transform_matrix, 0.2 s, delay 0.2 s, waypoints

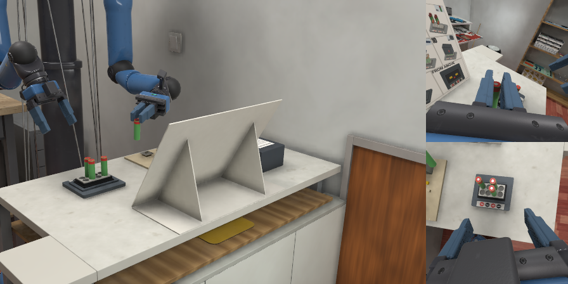R 511 -32 174, 39 37 -84, 69 -73 0, 94. L 548 190 195, 76 -62 -20, -62 -78 8, 17. Base. Camera 1901 -63 562, -90 32 -31, 33 94 4
right matrix: 0.613 0.688 0.389 0.511 0.578 -0.726 0.372 -0.032 0.538 -0.003 -0.843 0.174; gripper: 0.094
left matrix: 0.206 -0.616 0.760 0.548 -0.058 -0.783 -0.619 0.190 0.977 0.084 -0.197 0.195; gripper: 0.017
base: 0.000 0.000 0.000

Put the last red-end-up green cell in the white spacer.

right matrix: 0.613 0.688 0.389 0.511 0.578 -0.726 0.373 -0.032 0.539 -0.004 -0.843 0.174
left matrix: 0.081 -0.654 0.752 0.551 -0.023 -0.756 -0.654 0.093 0.996 0.036 -0.077 0.185; gripper: 0.000
base: 0.000 0.000 -0.001
